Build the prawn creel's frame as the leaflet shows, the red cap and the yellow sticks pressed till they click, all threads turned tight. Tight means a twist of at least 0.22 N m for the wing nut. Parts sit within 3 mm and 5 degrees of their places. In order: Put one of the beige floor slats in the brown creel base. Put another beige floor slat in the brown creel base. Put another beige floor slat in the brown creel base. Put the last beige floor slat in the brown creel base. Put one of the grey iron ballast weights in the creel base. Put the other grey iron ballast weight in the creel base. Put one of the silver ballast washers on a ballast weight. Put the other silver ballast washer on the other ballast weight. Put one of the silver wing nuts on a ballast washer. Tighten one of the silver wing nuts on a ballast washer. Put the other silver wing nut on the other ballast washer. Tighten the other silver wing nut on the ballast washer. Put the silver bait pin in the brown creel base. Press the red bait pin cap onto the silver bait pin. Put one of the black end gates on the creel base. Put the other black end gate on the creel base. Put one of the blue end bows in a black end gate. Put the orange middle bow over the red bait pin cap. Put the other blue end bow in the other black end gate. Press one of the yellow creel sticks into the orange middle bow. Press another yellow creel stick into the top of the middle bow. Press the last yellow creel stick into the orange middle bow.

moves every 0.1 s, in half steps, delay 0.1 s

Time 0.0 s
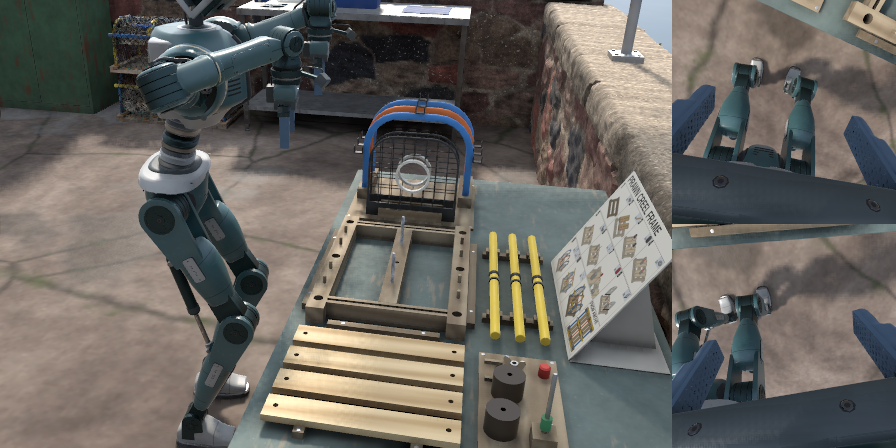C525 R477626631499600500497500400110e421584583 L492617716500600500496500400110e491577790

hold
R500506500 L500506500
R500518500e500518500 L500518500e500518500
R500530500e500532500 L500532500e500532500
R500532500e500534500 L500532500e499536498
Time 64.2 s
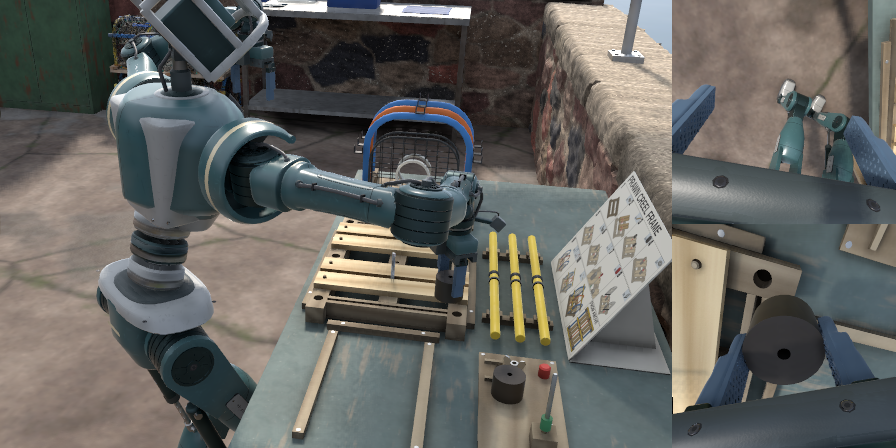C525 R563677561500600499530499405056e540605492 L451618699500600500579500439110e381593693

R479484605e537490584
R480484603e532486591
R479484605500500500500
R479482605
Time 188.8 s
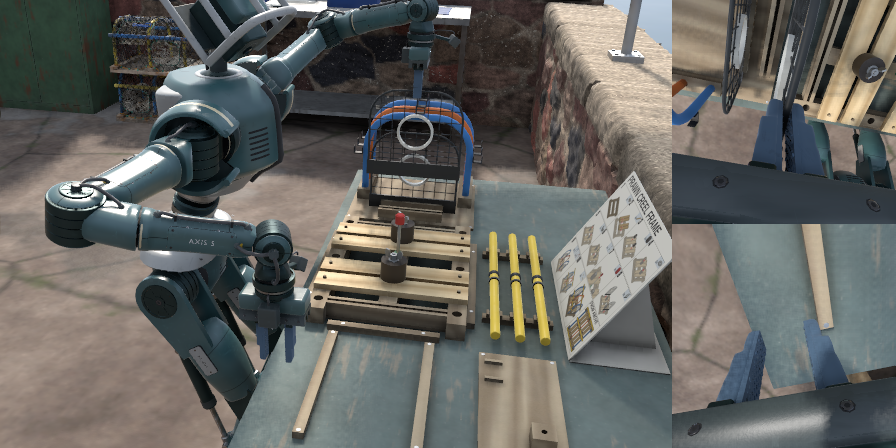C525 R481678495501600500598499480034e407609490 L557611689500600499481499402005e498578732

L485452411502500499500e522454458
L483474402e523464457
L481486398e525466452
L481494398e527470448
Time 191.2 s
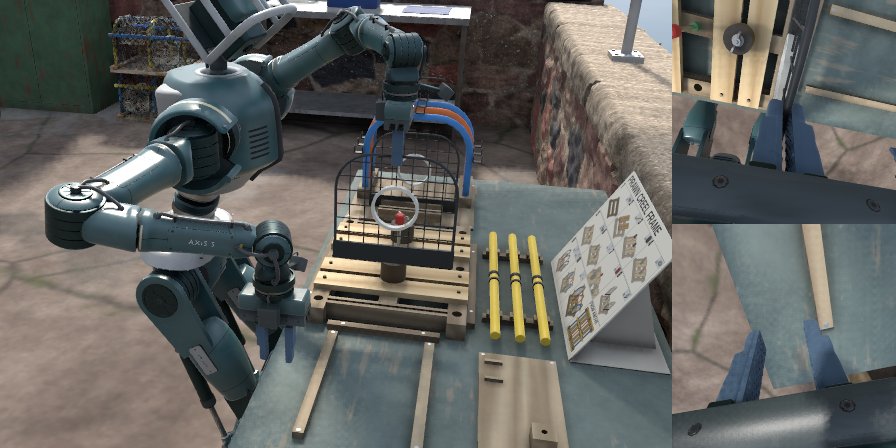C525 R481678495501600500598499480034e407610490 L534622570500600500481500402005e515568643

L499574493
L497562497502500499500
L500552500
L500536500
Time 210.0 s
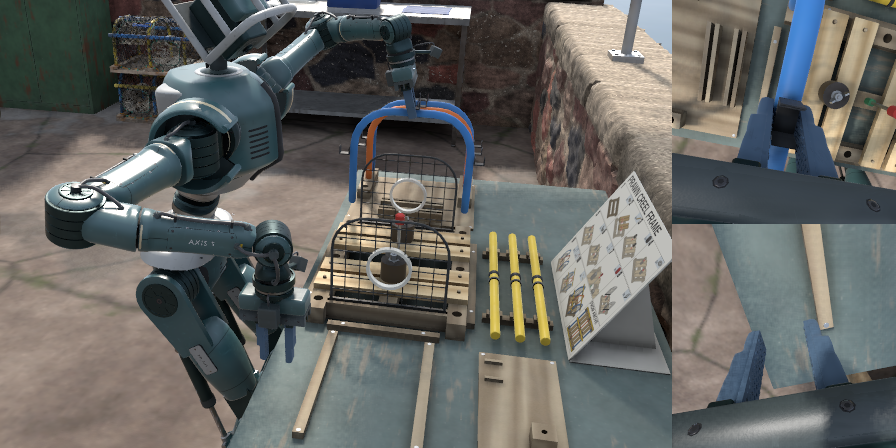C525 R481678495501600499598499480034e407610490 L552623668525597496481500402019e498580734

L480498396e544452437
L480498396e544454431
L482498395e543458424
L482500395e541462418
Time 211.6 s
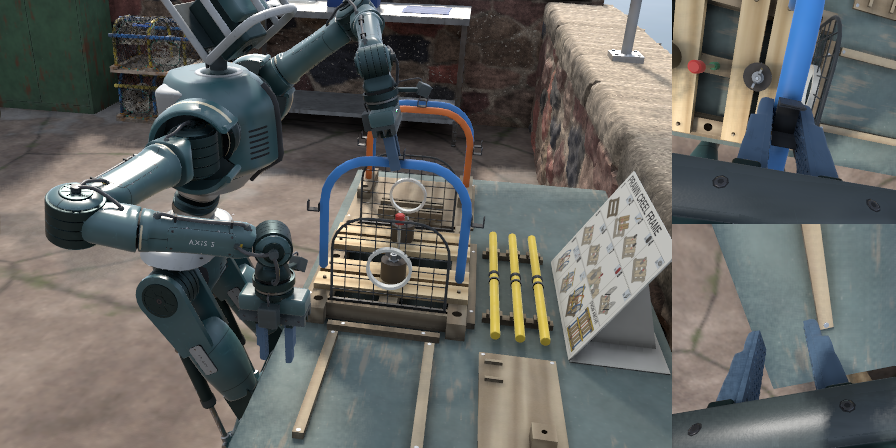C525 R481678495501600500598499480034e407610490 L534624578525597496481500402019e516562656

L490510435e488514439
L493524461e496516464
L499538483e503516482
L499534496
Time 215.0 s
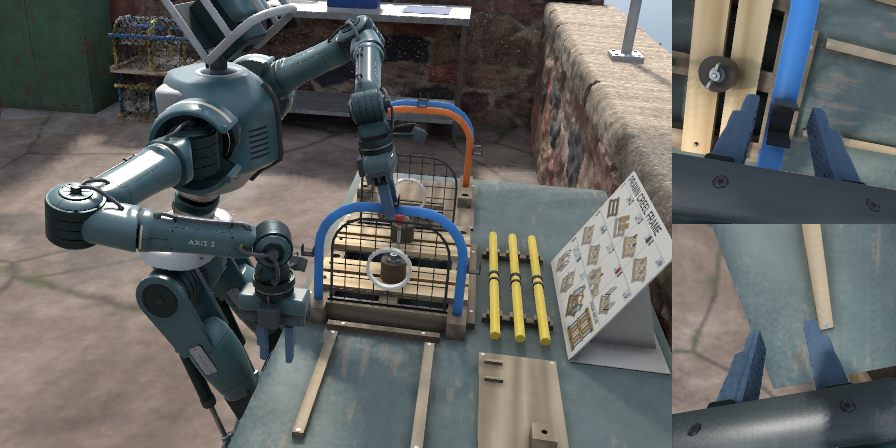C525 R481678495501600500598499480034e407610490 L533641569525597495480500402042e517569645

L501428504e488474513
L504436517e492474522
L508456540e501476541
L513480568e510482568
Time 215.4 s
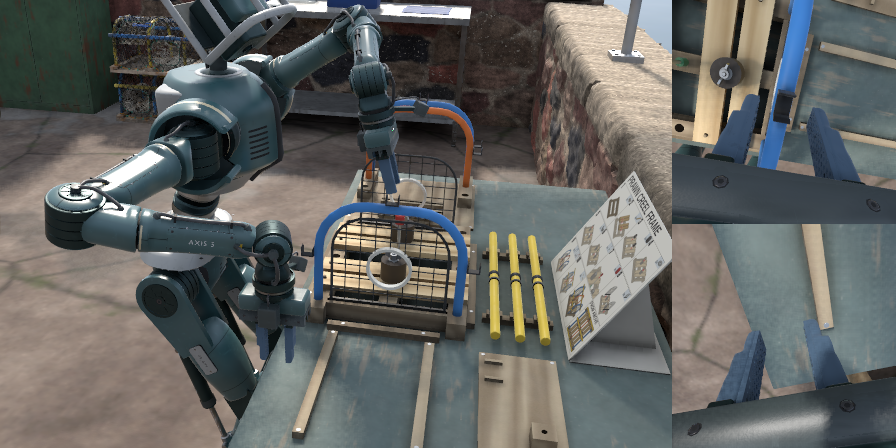C525 R481678495501600500598499480034e407610490 L533627571525597495480500402042e515563651

L515496589e514486588
L519502602e512488597
L518502605e507494601
L520502607e503500602
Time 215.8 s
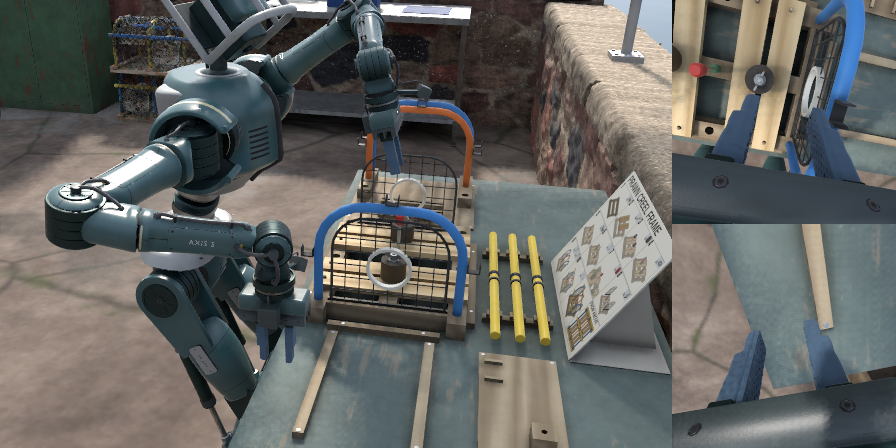C525 R481678495501600500598499480034e407610490 L537626591525597494480500402042e518561671

L520502607501500502500e497504602
L521502605e492508599
L521504605e486512598
L518502605e481518598
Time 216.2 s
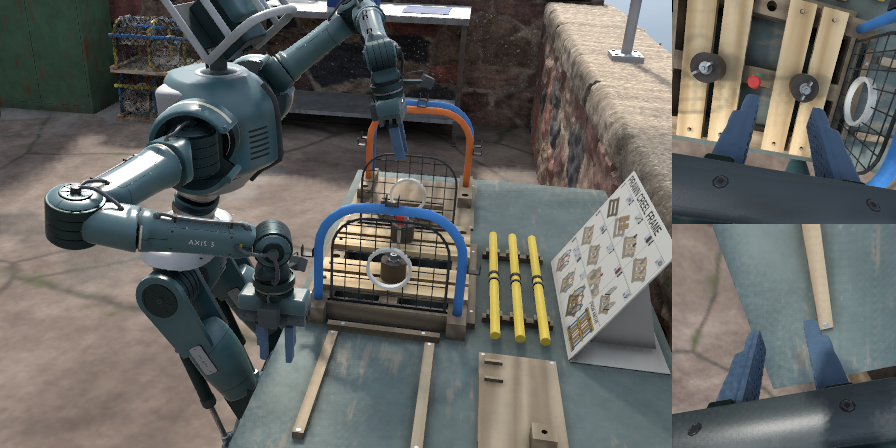C525 R481678495501600500598499480034e407610490 L542626614525597494480500402042e516563693

L520502607e475522597
L520502607e470526594
L520502607e466532589
L520502607e462538585
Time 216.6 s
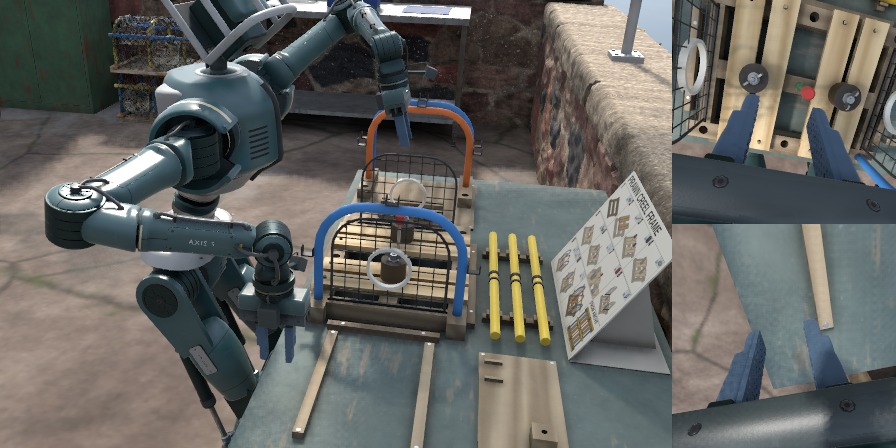C525 R481678495501600500598499480034e407610490 L546626636525597495480500402042e510569714

L520504607e457538579
L518504605
L520502607
L520502607
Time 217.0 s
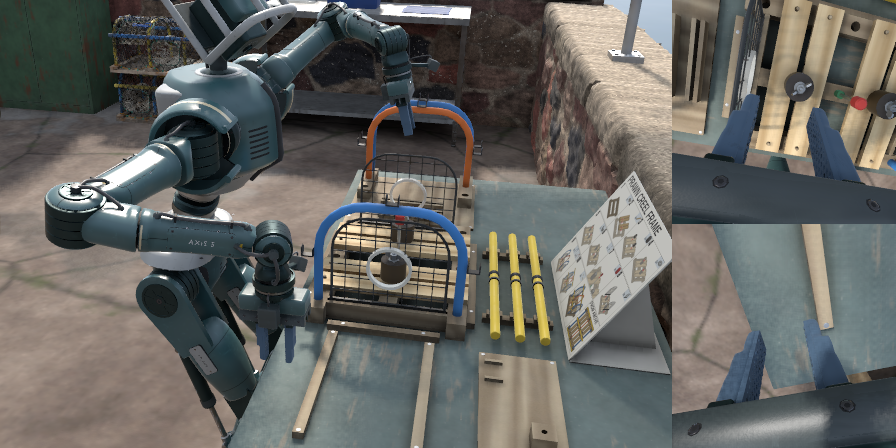C525 R481678495501600500598499480034e407610490 L550627659525597495480500402042e500578731

L521502605
L521502605e454542544
L520502607e457540536
L518502605e461540531
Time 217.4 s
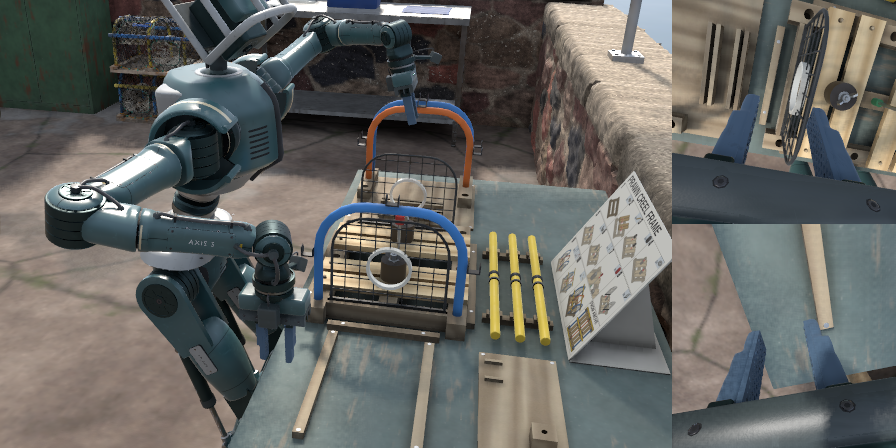C525 R481678495501600500598499480034e407610490 L555627682525597495480500402042e490588741

L520504607e464536525
L521502605
L521502605
L520502607
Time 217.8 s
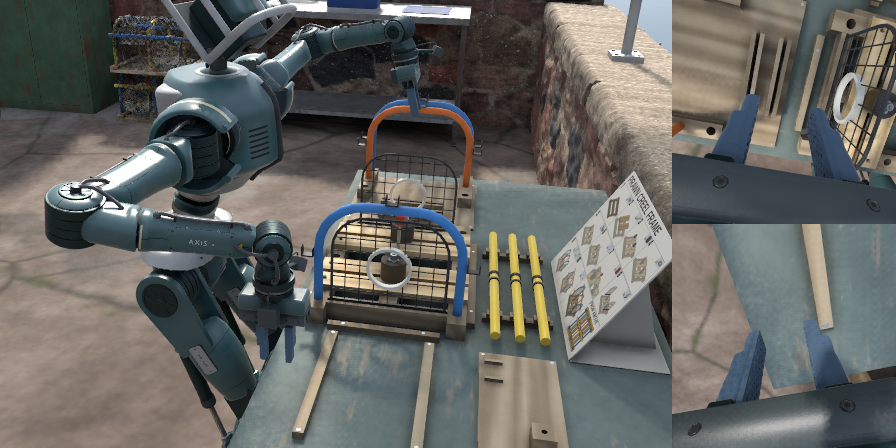C525 R481678495501600500598499480034e407610490 L560627705525597495480500402042e483596746

L518502605
L520502607
L520502601
L519502597502498499500
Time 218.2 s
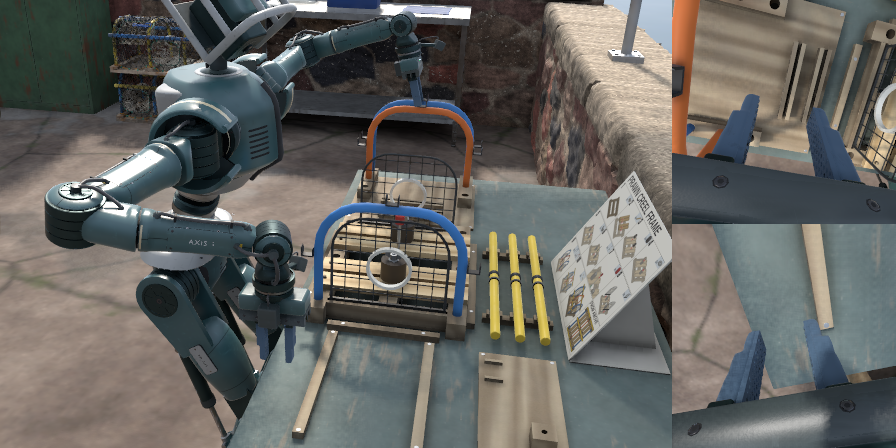C525 R481678495501600500598499480034e407610490 L564628728525597495480500402042e480599748

L516502584
L514500566
L510500546
L506500529e503488497
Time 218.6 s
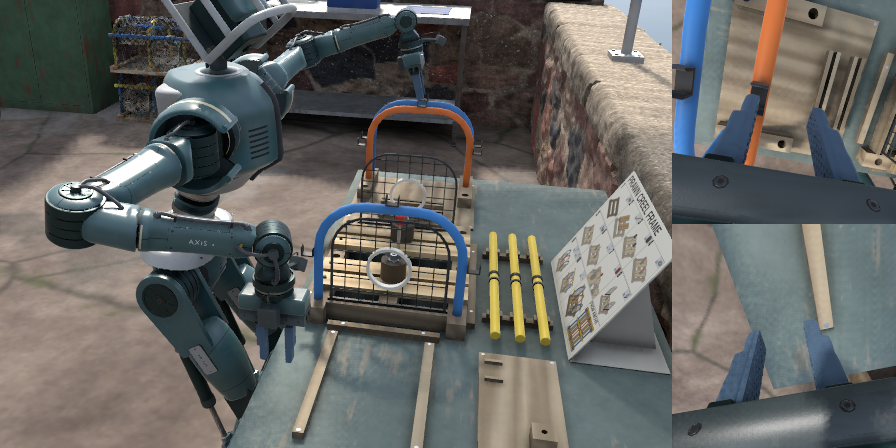C525 R481678495501600500598499480034e407610490 L567628745526597495481500402042e482599747

L503500516
hold
L501500502
hold
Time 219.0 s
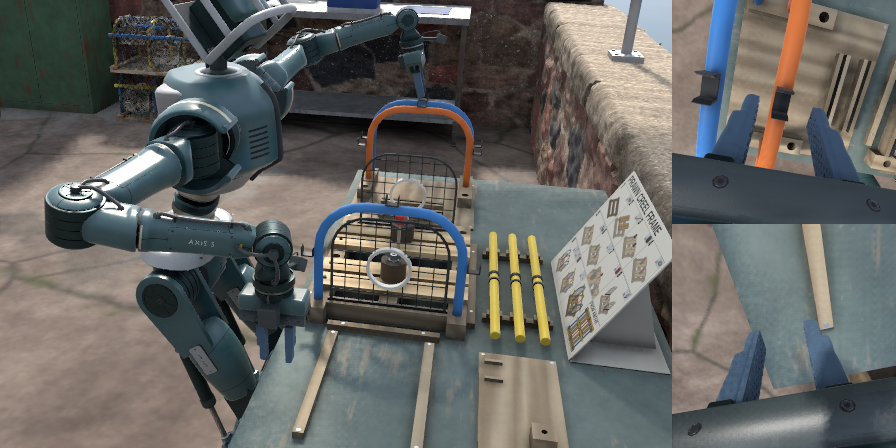C525 R481678495501600500598499480034e407610490 L568628748526597496481501402042e482598747

hold
L500512500
L500526500
L501538502
L503542500
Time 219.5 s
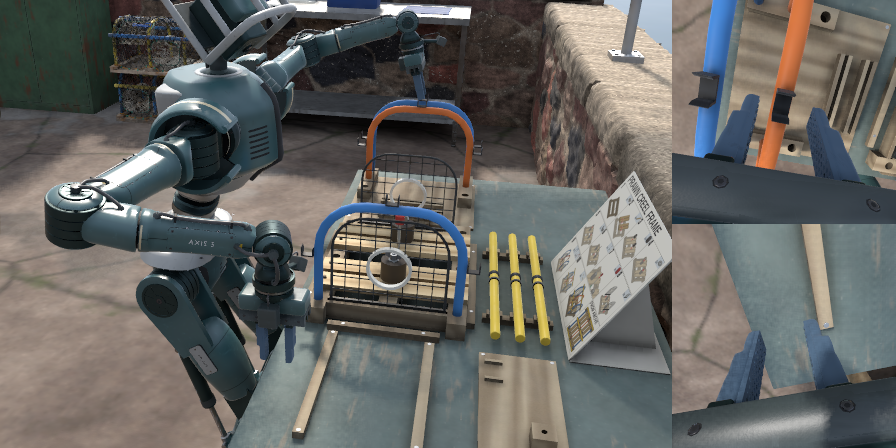C525 R481678495501600500598499480034e407610490 L568632748526597496481501402042e481599747

L500540500
L500536500
L500528500
L500520500
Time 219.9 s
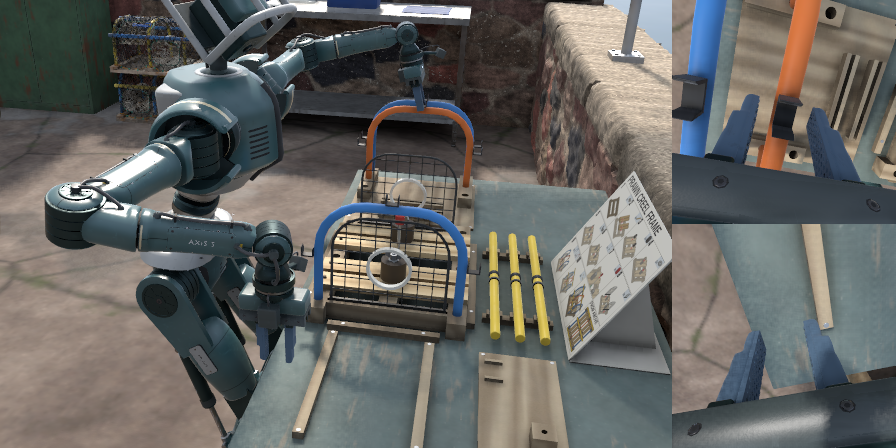C525 R481678495501600500598499480034e407610490 L568640748526597496481501402042e480601748

hold
L500502500
L500500500500500500460
L500500500500500500460
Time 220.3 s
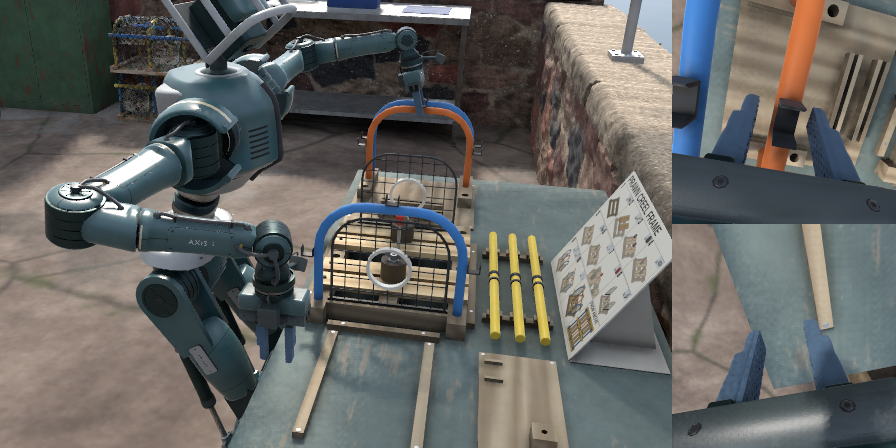C525 R481678495501600500598499480034e407610490 L568642748526597496481501402041e480602748

L500500500500500500463
hold
hold
hold
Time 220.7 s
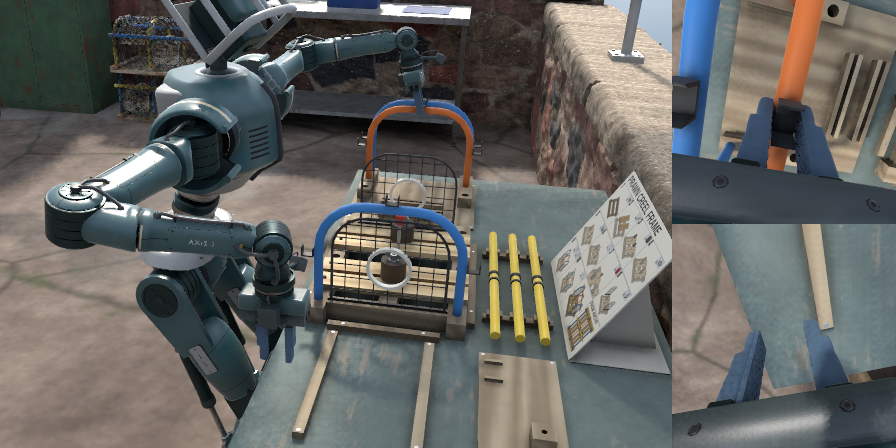C525 R481678495501600500598499480034e407610490 L568642748526597496481501402019e480602748

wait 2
L500486500
L500472500
L500452500
L500440497
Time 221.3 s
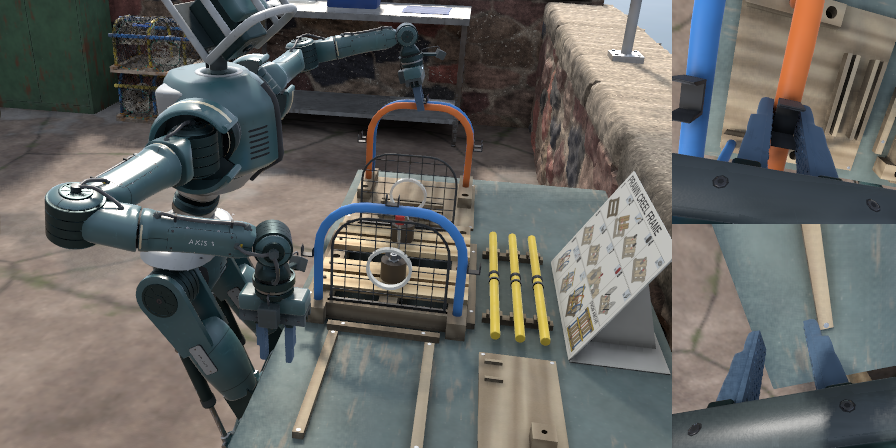C525 R481678495501600500598499480034e407610490 L568636748525597496481501402019e481601748

L500430494
L498434488
L494452465
L490476438
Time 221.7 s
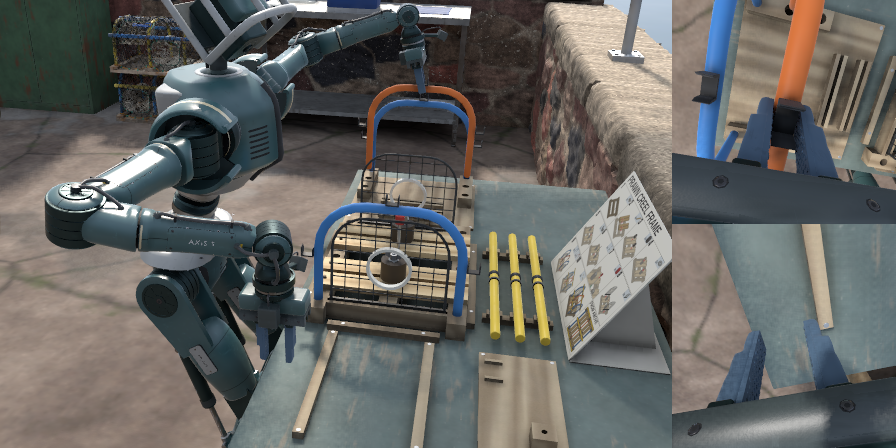C525 R481678495501600500598499480034e407610490 L567623743526597496481501402019e483597746

L484490414e491496502
L481498401498502501500
L479500395
L478502393
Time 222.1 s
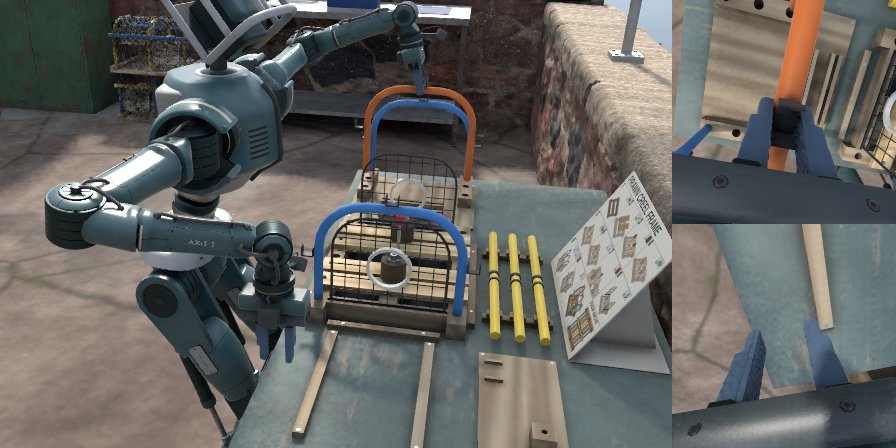C525 R481678495501600500598499480034e407610490 L564623724525597496481501402019e482596747

L480500393
L480500393
L479500392e520470486
L479500392
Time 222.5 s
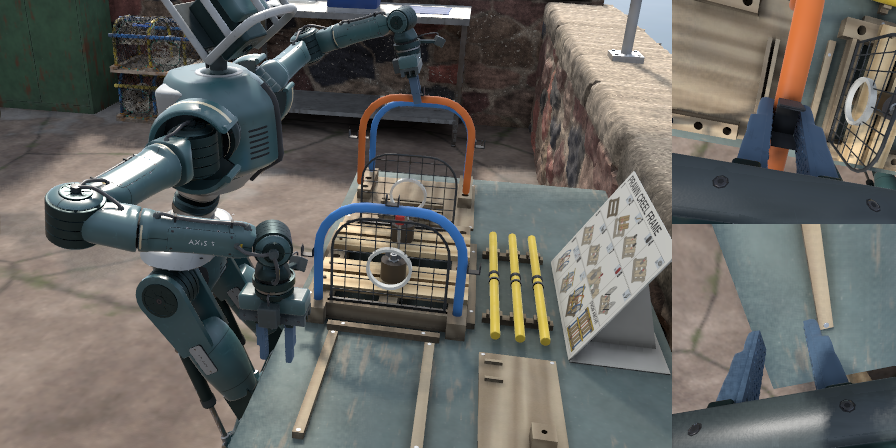C525 R481678495501600500598499480034e407610490 L559623701525597496480501402019e485592744

L479500395
L479502395
L480500393
L480498393e540452458
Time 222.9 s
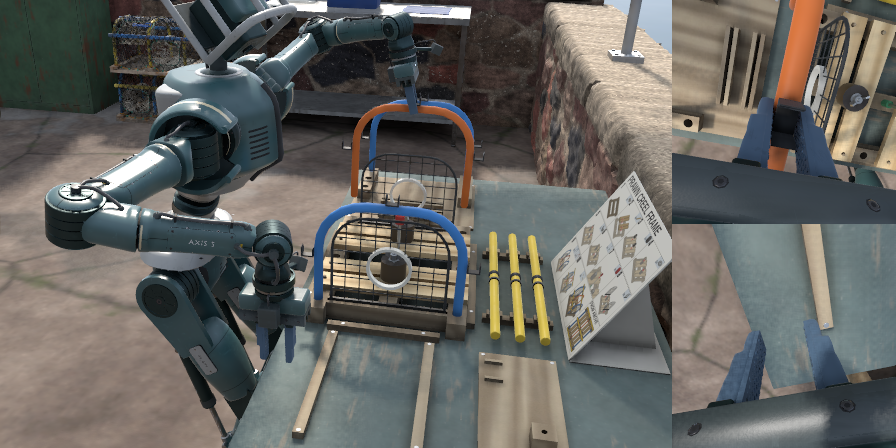C525 R481678495501600499598499480034e407610490 L554623679525597495480501402019e493584738

L480500393e542448451
L479500395e543452445
L479500395e545454438
L480500393e544458431
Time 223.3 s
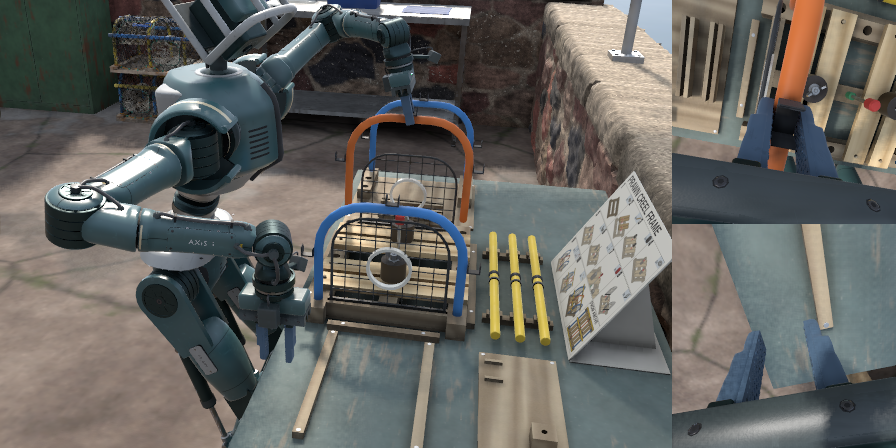C525 R481678495501600500598499480034e407610490 L549624656525597495480500402019e503574726

L480498393e543460424
L480500396e539462420
L480500396e535466418
L483500402e530472417
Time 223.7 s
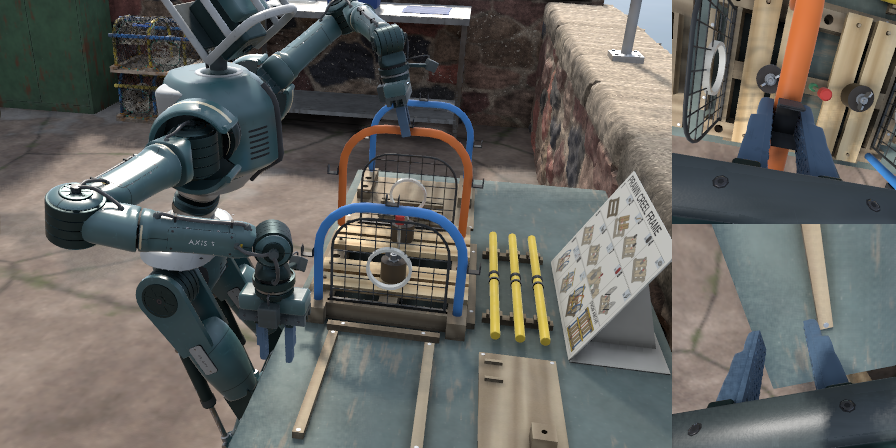C525 R481678495501600499598499480034e407610490 L545624633525597495480500402019e511565708

L484502416e523480428
L487508435e518488440
L492524460
L497538481
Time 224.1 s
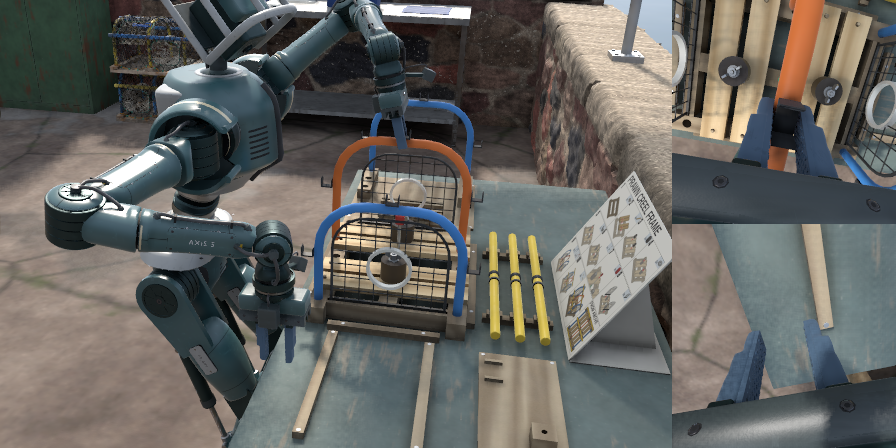C525 R481678495501600500598499480034e407610490 L542627619525597495480500402019e516563695

L499534493
L500522500
L498510501
hold
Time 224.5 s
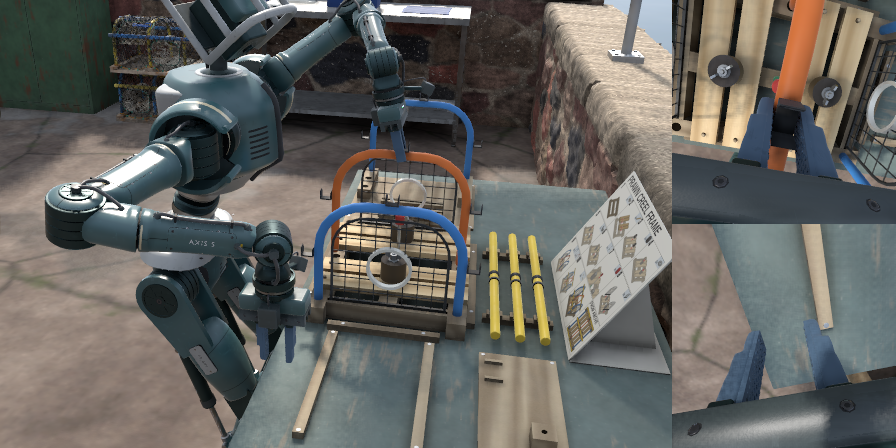C525 R481678495501600500598499480034e407610490 L542632618525597495480500402019e518565694

hold
L504504502
L508510504
L508512504
L504510502
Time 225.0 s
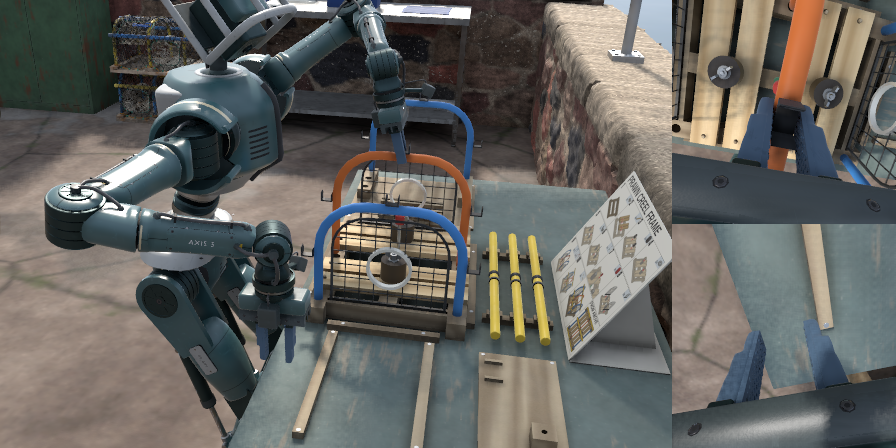C525 R481678495501600500598499480034e407610490 L543634618525597495480500402019e518566695

L500510500
L499512498
L500516500
L500522500
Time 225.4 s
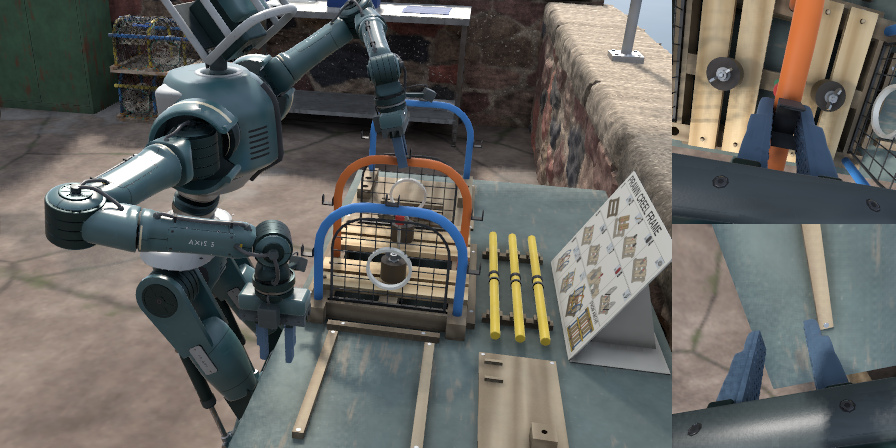C525 R481678495501600500598499480034e407610490 L543636618524597495480500402019e519567694

L500528500e505504496
L500528500e505504496
L500520500e503504497
L498514501
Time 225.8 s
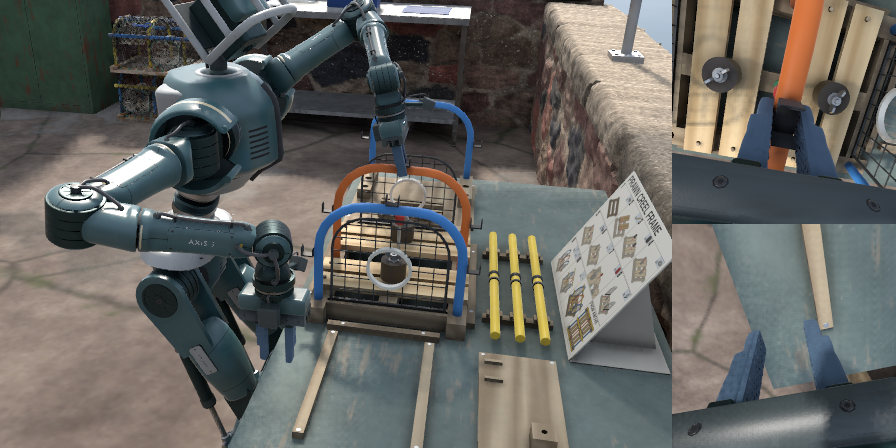C525 R481678495501600500598499480034e407610490 L543642618525597495480500402019e520568693

L500508500
hold
hold
L501502502500500500523
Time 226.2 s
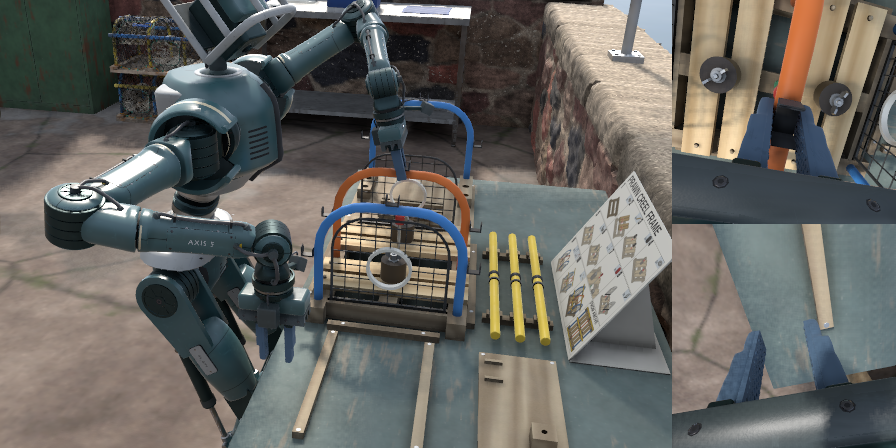C525 R481678495501600500598499480034e407610490 L543643618525597495480500402019e520568693

hold
L500502500
hold
L500498500
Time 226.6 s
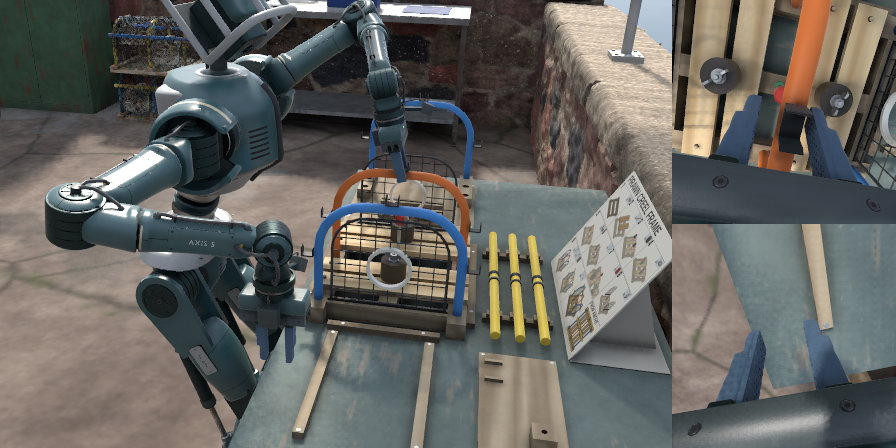C525 R481678495501600500598499480034e407610490 L543643618525597495480500402042e520568693

L500486500
L500470500
L499446498
L501430502
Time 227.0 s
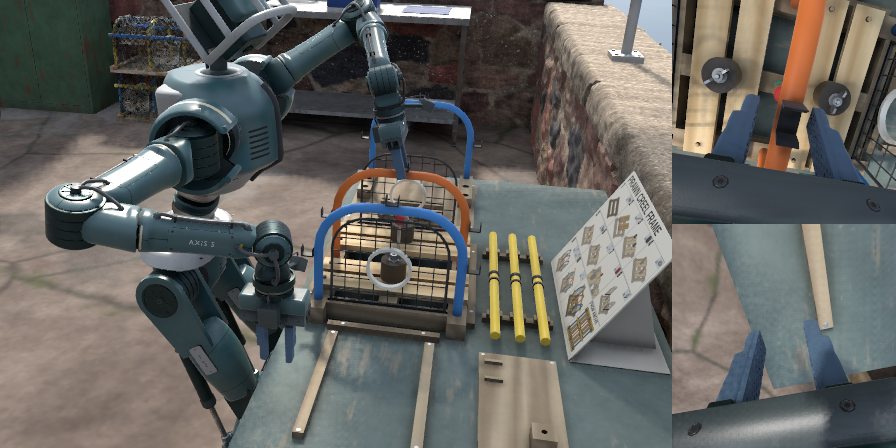C525 R481678495501600500598499480034e407610490 L543639618525597495480500402042e519567694

L502432512
L505448527e479484528
L511472556e477498551
L516490584e474514574
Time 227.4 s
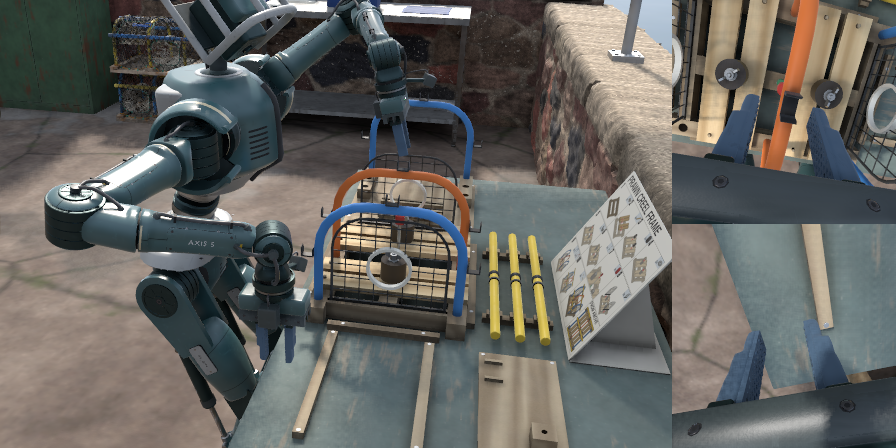C525 R481678495501600500598499480034e407610490 L544626622525597495480500402042e514564701

L517502601e469526587
L518504605e464532588
L520504607e462540585
L521502608e457542579
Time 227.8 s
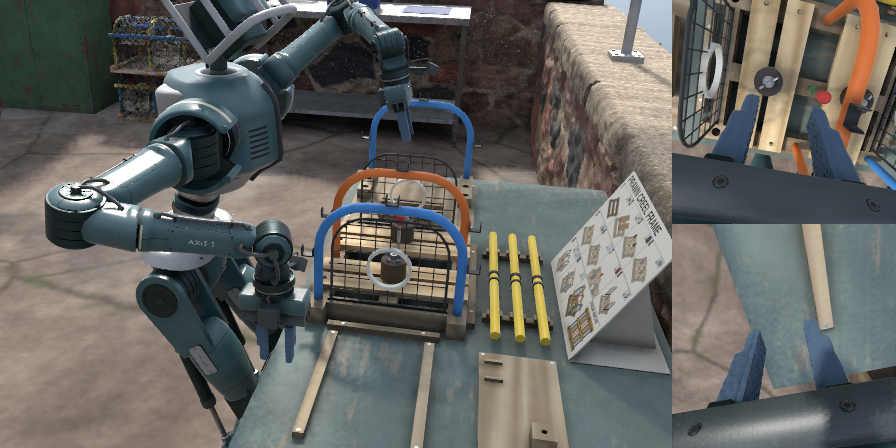C525 R481678495501600500598499480034e407610490 L548626644525597494480499402042e507571720

L520502607e454544573
L520502607e453546566
L520504607e453546559
L520504607e453546550
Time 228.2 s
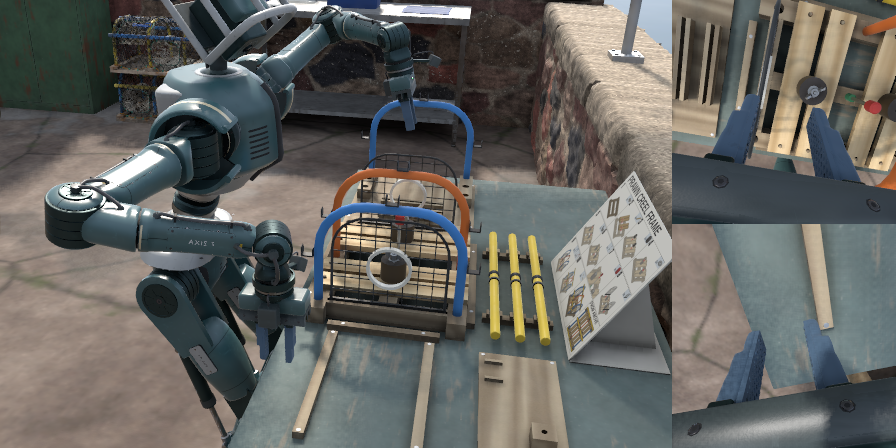C525 R481678495501600500598499480034e407610490 L552626667525597494480500402042e496581735

L520502607e455544543
L520502607
L521502608
L520504607
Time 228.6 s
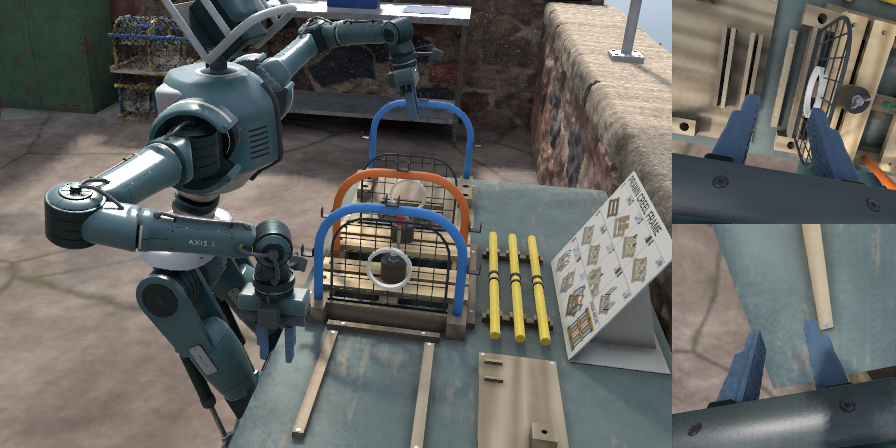C525 R481678495501600500598499480034e407610490 L557627690525597494480500402042e487591743

L520502607
L520502607
L520504607
L521504605
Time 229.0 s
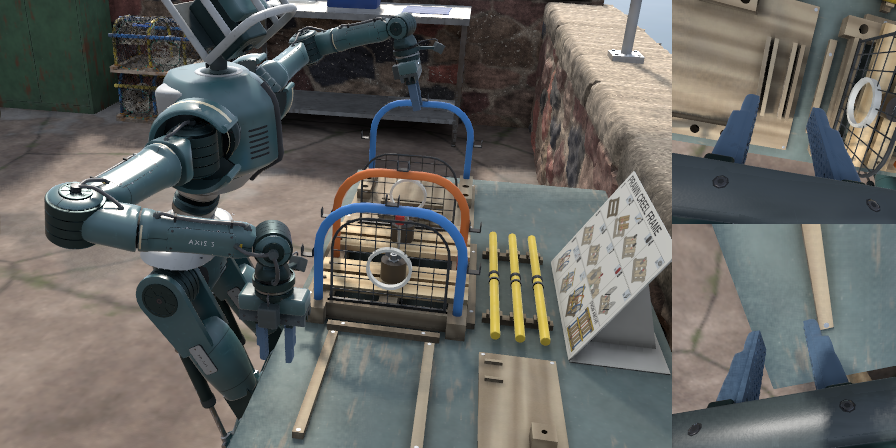C525 R481678495501600500598499480034e407610490 L561627713525597494480500402042e482598747

L520502607
L520502607
L521502608e503492497
L521502605e509484495
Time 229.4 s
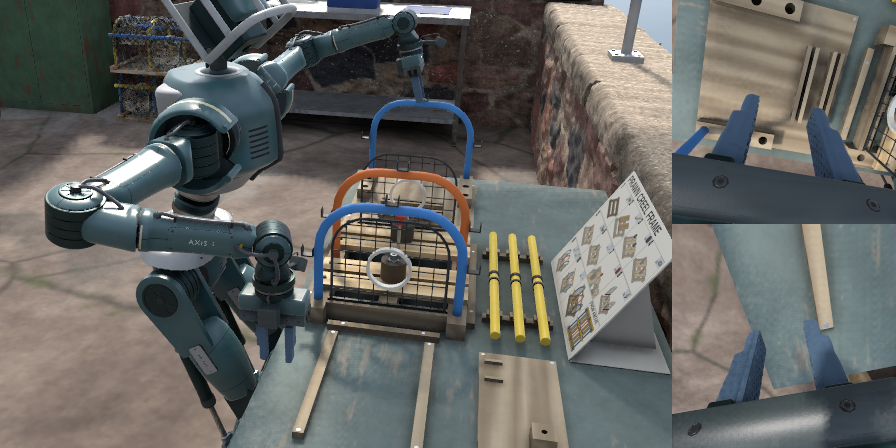C525 R481678495501600500598499480034e407610490 L566628736525597494480499402042e481599747

L520500601
L518502592503500500500
L515500576
L514498559
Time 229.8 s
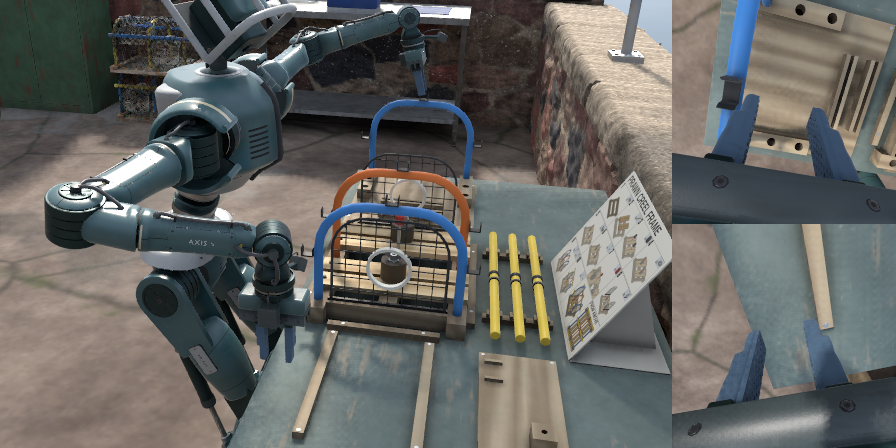C525 R481678495501600500598499480034e407610490 L570628757525597495480500402042e485595745

L510498539
L507500523502498499500
L503500510
hold
